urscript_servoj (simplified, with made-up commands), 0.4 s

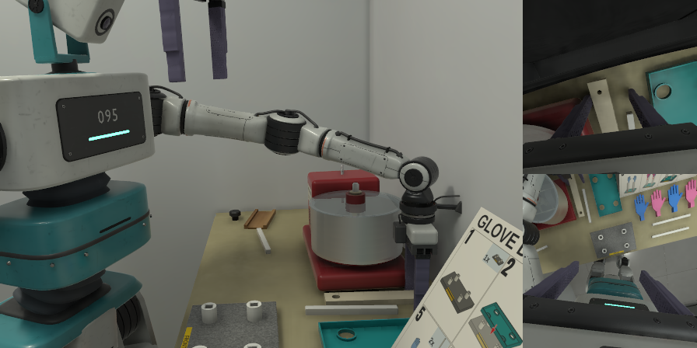R joints 153 0 -103 73 -27 99 -109, 300 56 1285, 0 0 -100, 0 -100 0, 128. L joints 78 24 -95 36 91 -76 29, 623 300 816, 0 0 -100, 28 -96 0, 77. Torso joints 383. Base. Camera 685 -613 1281, -38 90 -22, 92 38 -5
right: servoj([2.6629, -0.0040, -1.7927, 1.2824, -0.4710, 1.7213, -1.8973])
right: rq_move(0)
left: servoj([1.3699, 0.4121, -1.6569, 0.6363, 1.5963, -1.3262, 0.5098])
left: rq_move(101)
set_torso([0.383])
set_base([0.000, 0.000, 0.0000])

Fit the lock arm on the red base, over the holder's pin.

left: servoj([1.3680, 0.4083, -1.6551, 0.6286, 1.5957, -1.3264, 0.5041])
left: rq_move(236)
set_base([0.000, 0.000, 0.0002])
